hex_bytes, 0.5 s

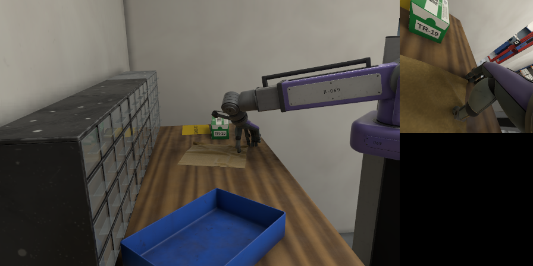R 168 407 1196, 3 100 0, 61 -2 79, 75, tips 15 3 122, 21 93 122, 4 93 123, -12 94 120, -28 93 103. Camera 423, -1 28 96, 100 3 0

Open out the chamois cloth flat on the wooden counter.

8028237DD8008008003717FD7F4802800800800800800800800800800800800800
